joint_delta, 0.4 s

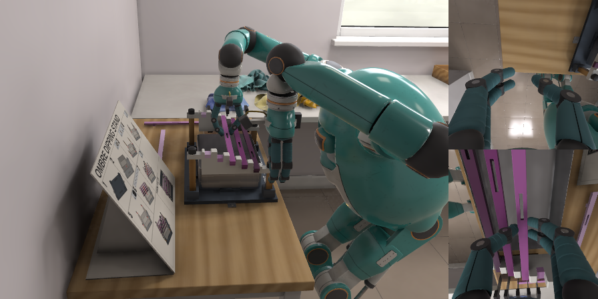R joints 131 58 -79 109 -72 87 -101, 458 -62 139, 4 4 -100, 100 2 4, 12, tips 0 -15 146, 12 14 147, -12 13 147. L joints 137 107 -78 115 -63 108 -48, 388 367 229, 0 0 -100, 1 -100 0, 27, tips 0 23 146, 12 -22 147, -12 -21 146. Torso joints 355. Base. Camera 562 1111 648, -8 -89 -44, -100 7 3

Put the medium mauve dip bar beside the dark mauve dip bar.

R499500499501499499500509t500496499i500505499m500505500 L500500500500500500500501t500500500i500500500m500500500 B500500500
